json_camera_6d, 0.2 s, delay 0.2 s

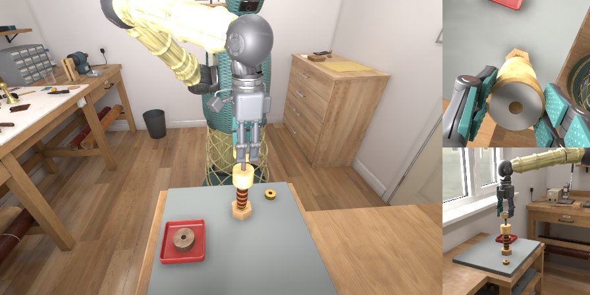R 57 1 506, 3 83 55, -10 -54 83, 51. Camera 549, -2 -83 -56
{"arm": {"position": [0.057, 0.001, 0.506], "rotation": [-0.995, 0.079, -0.067, -0.100, -0.545, 0.833], "gripper": 0.051}}

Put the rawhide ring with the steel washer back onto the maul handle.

{"arm": {"position": [0.056, 0.011, 0.513], "rotation": [-0.995, 0.079, -0.067, -0.100, -0.544, 0.833], "gripper": 0.041}}
